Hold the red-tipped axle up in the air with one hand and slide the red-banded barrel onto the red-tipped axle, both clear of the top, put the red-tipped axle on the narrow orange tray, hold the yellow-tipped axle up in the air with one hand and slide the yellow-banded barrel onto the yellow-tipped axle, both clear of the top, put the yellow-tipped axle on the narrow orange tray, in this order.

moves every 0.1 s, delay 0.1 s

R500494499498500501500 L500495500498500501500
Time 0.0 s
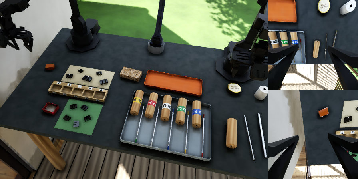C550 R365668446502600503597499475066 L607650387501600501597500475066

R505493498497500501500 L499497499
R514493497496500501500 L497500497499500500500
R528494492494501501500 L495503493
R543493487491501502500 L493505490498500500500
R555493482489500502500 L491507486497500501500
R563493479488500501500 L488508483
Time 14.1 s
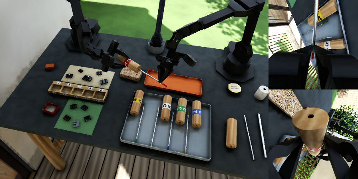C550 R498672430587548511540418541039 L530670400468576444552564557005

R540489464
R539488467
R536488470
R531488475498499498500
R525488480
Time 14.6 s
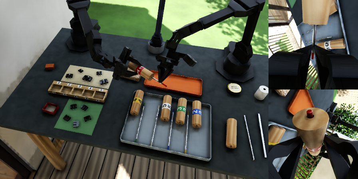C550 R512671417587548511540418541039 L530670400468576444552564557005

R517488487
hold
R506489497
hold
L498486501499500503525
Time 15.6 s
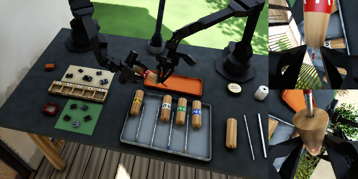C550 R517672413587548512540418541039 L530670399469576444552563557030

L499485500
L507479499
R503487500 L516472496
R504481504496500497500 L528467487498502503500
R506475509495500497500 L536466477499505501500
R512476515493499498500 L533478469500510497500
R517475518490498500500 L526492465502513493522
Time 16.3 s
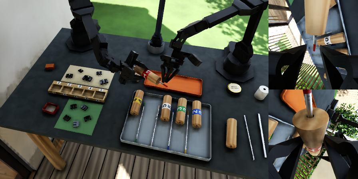C550 R517672414587548512540418541039 L536667397469577445555562555030

R521473516486496503500 L520500466503516491500
R522476512483495507500 L516501467504517490500
R521483508481493510500 L512504466504517490500
R521488505480493511500 L511509466504517489500
R521489503480492511500 L510510465504517489500
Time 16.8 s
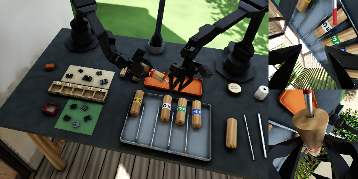C550 R523675420581558511545427551039 L545669385470584456576550543052

R521489502479492510500 L509510466504517488500
R522490502479492510500 L508510466504517488500
R522493501479492510500 L508510467504517488500
R522493501479492510500 L509510467504518488500
R522493501479492509500 L509510467503518488500
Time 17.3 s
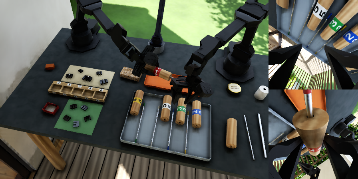C550 R530676421569573503549451572039 L549676373477592468592532524052

R522493500478491509500 L509510467503518488500
R522494500478491508500 L509511467503518488500
R522495500478491508500 L510512466503518488500
R521496501478491507500 L510513465503517487500
R519499502478491507500 L511515462503516488500
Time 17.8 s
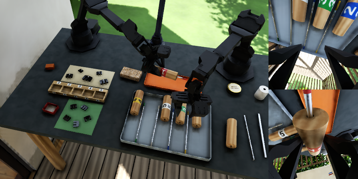C550 R537679422556582489544482588039 L554683360488597480599511496052

R517502503478491507500 L511517460502514490500
R516504503478491507500 L510516464501509494500
R516508504479492506500 L508511470
R517510505480492505500 L505504480
R517511506483493503500
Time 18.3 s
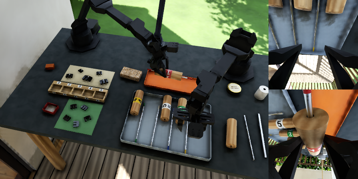C550 R543684423549582472533511594039 L558692347497599485598500482052

R516507504487495501500
R515501502
R511495500495499498500
R508491499497500497500
hold
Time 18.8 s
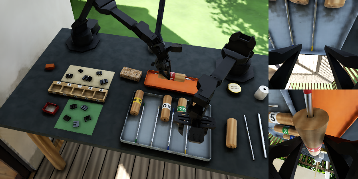C550 R547690425548581465528524593039 L558693346497599485598500482052

hold
R503499500498500498500
R501511502499500498500
R499525504
R499531504
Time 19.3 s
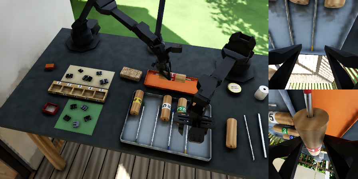C550 R547693425549580465528524593039 L558693346497599485598500482052

R501527503
R502520502
R504513501
R504507500
R504501499
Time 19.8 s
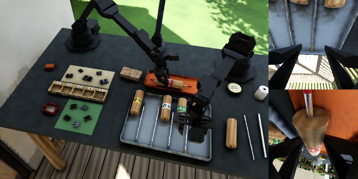C550 R547704426548580465528524593039 L558693346497599485598500482052

R504497499
hold
hold
R502497500499500499510
R502497500499500499507
hold
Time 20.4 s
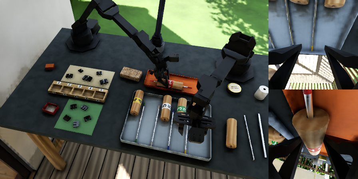C550 R547705426549579464529524593046 L558693346497599485598500482052

hold
R503487503499500499500
R504468504498500497500
R503454505497499496520
R502443506
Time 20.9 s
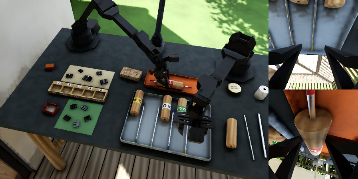C550 R547705426549580464529524593046 L558693346497599485598500482052

R501431503497501494500
R500424501497506493500
R499424500498512492500
R499426497498517491500
R496432493499520490500
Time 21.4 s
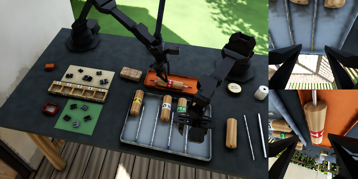C550 R545692428547580462537522590066 L558693346497599485598500482052

R490440488499522491500
R485447484499523491500
R482452482499524491500
R481455481499524491500
R479457480499524492500
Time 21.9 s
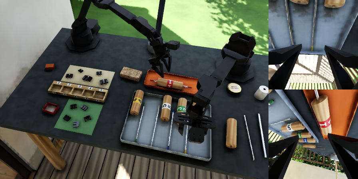C550 R541683424539579453562516577066 L558693346497599485598500482052

R478465480500524493500
R478478481501524495500
R477485481501525495500
R477487480501525495500
R477488480502524495500
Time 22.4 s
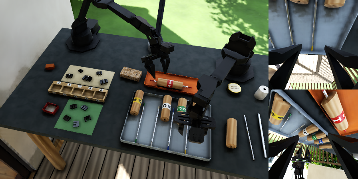C550 R531680417524580445586509550066 L558693346497599485598500482052

R477489480502524496500
R477489480502524496500
R477491481501525496500
R476492481501525495500
R476494481502525495500
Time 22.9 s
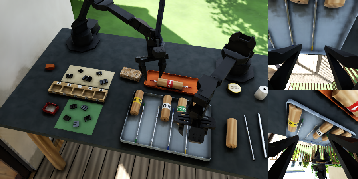C550 R523680411510582443598503522066 L558693346497599485598500482052

R475496480502525495500
R475498480502525496500
R475502480502524496500
R473506479501522496500
R474510480501518497500
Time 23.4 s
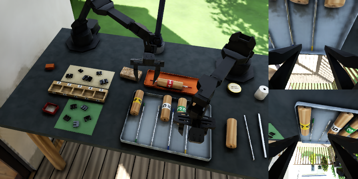C550 R514682405495584446599498488066 L558693346497599485598500482052

R477512482
R484509487
hold
hold
R498497497
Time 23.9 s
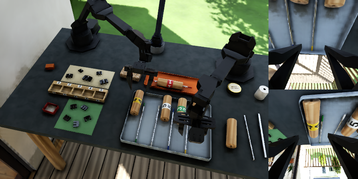C550 R506688400489586449596497472066 L558693346497599485598500482052

hold
R498498496499500500488 L499494495499501502478
R498503493498500499500 L497498492498501502500
R497511489 L495506487498501503500
R496520486 L494514483498501504500
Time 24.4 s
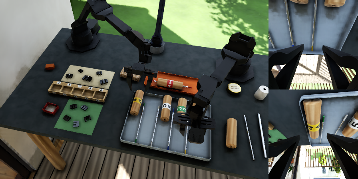C550 R506690399489585449596497473054 L558694345497599485598500481033

R496524486498501499500 L495519483498502503500
R496522489 L497521487499501502500
R497516492 L498516492
R499509495 L499509495
R499503496 L499502496
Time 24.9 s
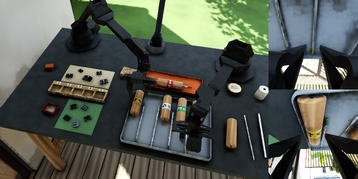C550 R505699395489585449596496472054 L557704342495599486598502480030

R500499497
L500498498
hold
hold
hold
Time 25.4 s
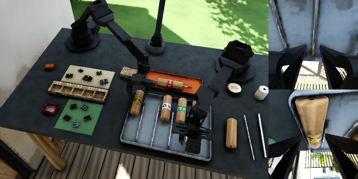C550 R505701395489585449596496472054 L557705341495599485598502480030

R506497496497499498496 L500500497499501501484
R511499495 L499504497
R514504494497499498500 L499507497
R515504495 L499508498
R512501495 L500505498
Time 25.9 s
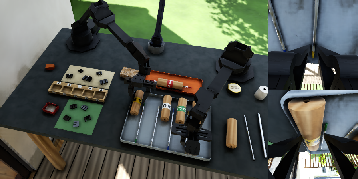C550 R507704395489585448596495472050 L557707341495599485598502479014

hold
R507493496497499498460 L500500498499500501486
R506491497497499498460
R505490497497499498460 L499500499500500501500
R505491497498500498460
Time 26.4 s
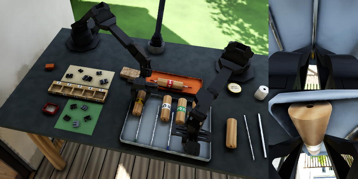C550 R508706394490585448596495473039 L557708340494599484598502479005

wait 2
R505471497496500497500 L498476498497500502500
R505451497495499495500 L498454496495500504500
R504431497 L499434498
R502413498494498493500 L500416500
R497406503493495490500 L498406506495497507500
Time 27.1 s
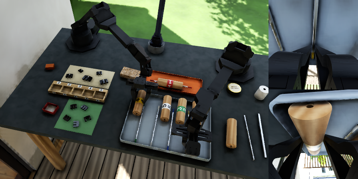C550 R508704395490585448596495473039 L558707341495599486598502479005

R491412511493490487500 L496409514496494509500
R485427518493486484500 L492420522497489512500
R483441522493484482500 L487432528497486514500
R481452526494483481500 L483446534498483515500
R480459528495483481500 L480455537497483516500
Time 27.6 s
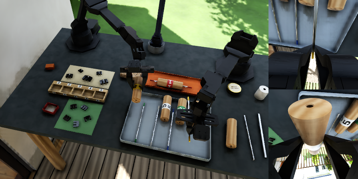C550 R505684400507584446598484487039 L557685347490598486599509489005

R479464530496483481500 L479460539497482517500
R479466531496484480500 L479462539496483517500
R478468531497485480500 L479464538496483517500
R477469532498485481500 L478465538495483516500
R477471533500486481500 L478466538494482516500
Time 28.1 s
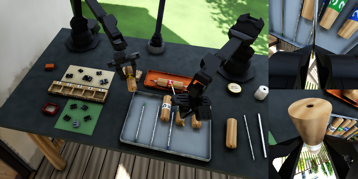C550 R497680412537580453593464512039 L549680361478596482596525515005

R477472534501486482500 L479466538494482516500
R478473534503486482500 L479466538493483516500
R479474534504485482500 L480467538493483516500
R480474534504484482500 L480468539492484516500
R480473533505484482500 L481468539492484516500
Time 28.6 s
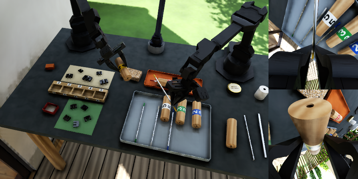C550 R489677426561573470579446529039 L541676375469591472583540538005

R480473533505484483500 L481467539492484516500
R479474534506484484500 L481467539491483515500
R479479534508484485500 L480468539491483515500
R479484534510484486500 L480471538490484513500
R481487531509485488500 L481479533491487510500
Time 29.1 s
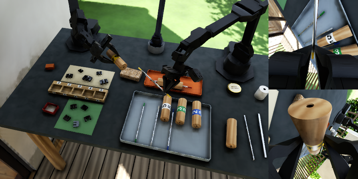C550 R480673440580560497557427537039 L533672391466582455561556555005

R484489526507487490500 L483486527492490507500
R490492517505492493500 L489490518
hold
R498496503 L498495503498499501500
hold
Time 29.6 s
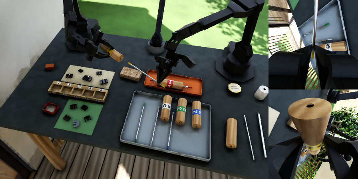C550 R475670448584552513545419538039 L528670399466576445551564558005

L500497500
R501496499
R506494493499500498500 L500493500499500501500
R512491487498501498500 L500490500499500502500
R518490481497501497500 L500489500
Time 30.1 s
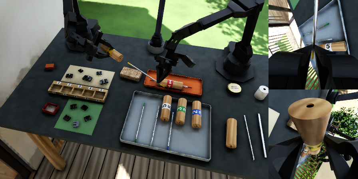C550 R475670447585552513544418537039 L528670399466576445550564558005

R521491479496501497500 L500487500
R519493481
R516493485
R511493489 L499487500499501503500
hold
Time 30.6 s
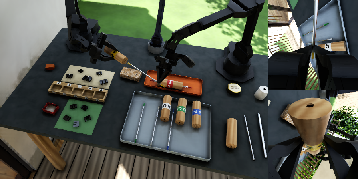C550 R481669442585551512543418539039 L528670399467577445551564558005

hold
hold
R505495495
R507496495
R508497494
R508496494
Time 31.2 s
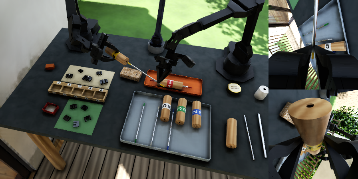C550 R482670441585551512543418539039 L528670399466577445551564558005

hold
hold
hold
hold
R504493495
R505493494
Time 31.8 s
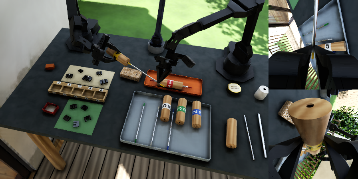C550 R483670441585551512543418539039 L528670399466577445551564558005

R506493493
R506493492
R506493492
R507493493
R506493494
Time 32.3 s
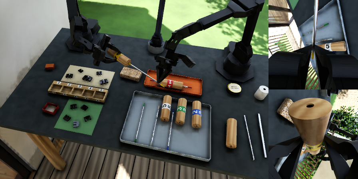C550 R485670439585551512543418539039 L528670399466577445551564558005

hold
hold
hold
R507494492
R511494488498500498500
R517493482
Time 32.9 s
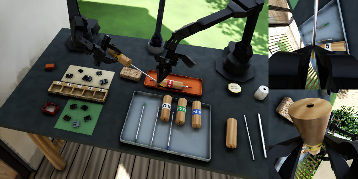C550 R485670439585551512543418539039 L528670399466577445551564558005

R522492478
R529492473
R534493469
R538493465
R539493463497500499500
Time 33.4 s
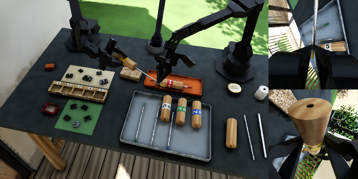C550 R493670431585550512543418539039 L528670399466577445551564558005

R540492463
R539491463
R537491466
R534491469498500498500
R528490474
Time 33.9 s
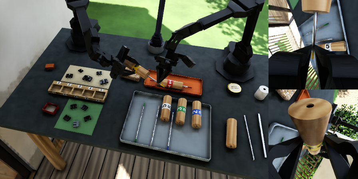C550 R508670418585551512543419540039 L528670399466577445551564558005

R523490479
R515490486
hold
hold
hold
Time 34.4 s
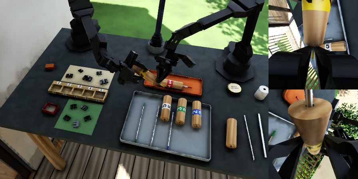C550 R516671411586550512542419540039 L528670399466577445551564558005

L498486501499500503525
R502490499499500499500
hold
hold
hold
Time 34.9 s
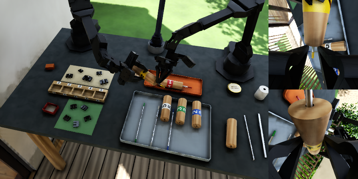C550 R516671411585551512543419539039 L528670399467577445551564558028

hold
L500485500
L508479500
R503487500498499498500 L518472498
R504480506496499497500 L533464494
R508473513494499496500 L544457487
R517475523492499498500 L551457477501500502500
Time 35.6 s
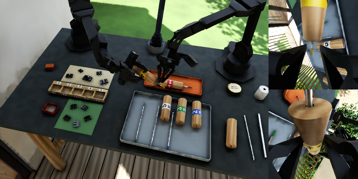C550 R516671411585551512543419539039 L532669399467577446552563558030

R526472530489498500500 L554463468505499498500
R531469529485495503500 L553478460509499493500
R531470524482493506500 L551492456512498490500
R529481519481492509500 L548493454513498490500
R529489514481491510500 L547493454513498490500
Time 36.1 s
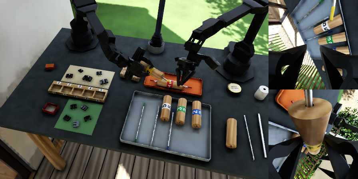C550 R524673420581557512546425548039 L551663388474584453558552562030

R529490512480491510500 L547496454514499489500
R530491511479491510500 L546495456513499490500
R530493510479491510500 L539495463511499492500
R530494510479490509500 L529494471507499494500
R529493509479490508500 L517494482504499497500
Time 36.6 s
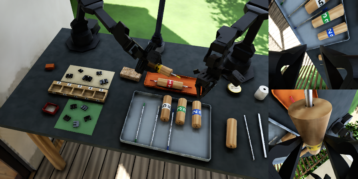C550 R535675426568573505549449571039 L571663371489595471564529571030

R529493509479490508500
R528494508479491507500
R529495509478491506500
R529496509478490506500
R529498509478490505500
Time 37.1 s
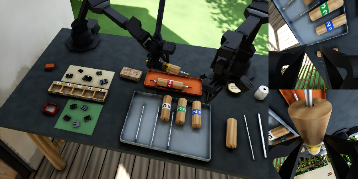C550 R544678430558582494543476587039 L574663368492596474565525572030

R527502510478490505500
R526506511479490505500
R528510513480491504500
R529514515482492503500
R527511513487494501500
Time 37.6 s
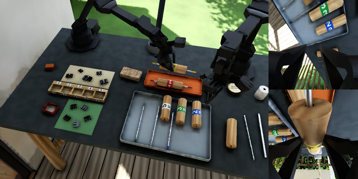C550 R554684435552583479532504595039 L574663368492596474565525572030

R523505510492497499500
R516498505
R511490501
hold
hold
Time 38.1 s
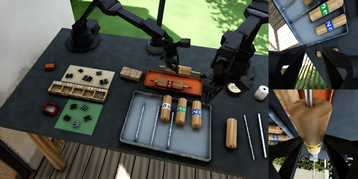C550 R559690438550583475529512595039 L574663368492596474565525572030

R503498499498500497500
R502512501499500498500
R501525502499500498500
R501531502
R502526500
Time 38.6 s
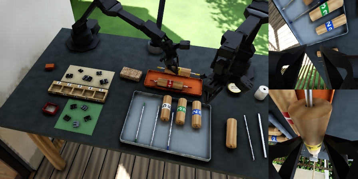C550 R559695438551582474529512595039 L574663368492596474564525572030

R503518499
R503511498
R503506498
R502501498
hold
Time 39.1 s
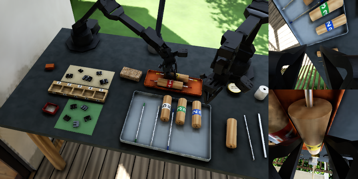C550 R559705439551582474529512595039 L574663368492596474564525572030

hold
hold
R500497499499500499510
R500497499499500499506
hold
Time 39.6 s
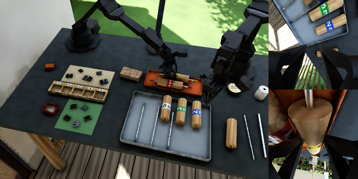C550 R559705437552581473529512595048 L574663368492596474564525572030

R501498503
R502493502
R504474502498500497500
R506453501497500495500
R505442501
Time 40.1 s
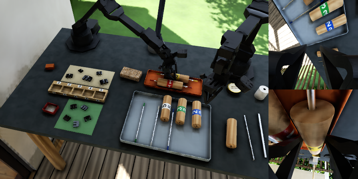C550 R559705438552581473529512595045 L574663368492596474564525572030

R505431500496499494500
R503421499
R498417501496500493521
R490416505496500494500
R481417510497500495500
